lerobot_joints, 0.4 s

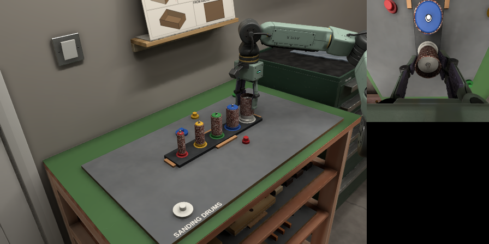R joints 63 105 -76 106 -72 99 -44, 684 -65 92, 0 0 -100, 100 0 0, 48. Torso joints 611. Base. Camera 44 733 579, 69 -54 -48, -65 -76 -7
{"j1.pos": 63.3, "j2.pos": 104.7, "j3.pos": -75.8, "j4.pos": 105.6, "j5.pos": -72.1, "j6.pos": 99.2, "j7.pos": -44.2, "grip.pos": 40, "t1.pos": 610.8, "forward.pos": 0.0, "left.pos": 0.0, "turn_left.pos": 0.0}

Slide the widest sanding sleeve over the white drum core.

{"j1.pos": 63.4, "j2.pos": 103.8, "j3.pos": -76.9, "j4.pos": 106.4, "j5.pos": -73.1, "j6.pos": 98.2, "j7.pos": -43.9, "grip.pos": 38, "t1.pos": 610.6, "forward.pos": 0.1, "left.pos": 0.0, "turn_left.pos": 0.0}
